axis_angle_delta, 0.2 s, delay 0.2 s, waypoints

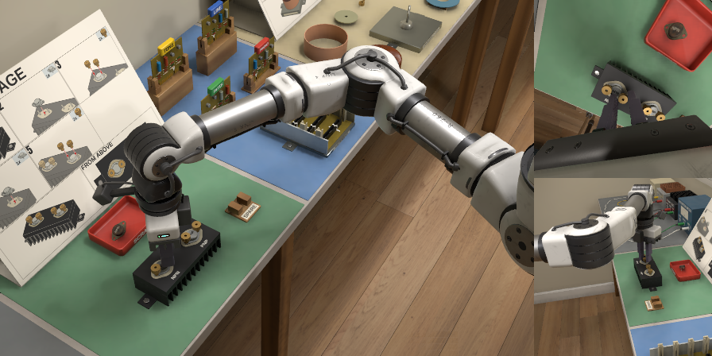R 708 295 65, 0 0 -100, 81 -58 -1, 20. Base. Camera 78 721 984, 49 -51 -71, -72 -70 1

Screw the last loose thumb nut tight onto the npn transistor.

position: 0.0 0.0 0.0; rotation: -0.07 -0.09 -0.99 0.6; gripper: 0.1
base: -0.1 0.0 0.0
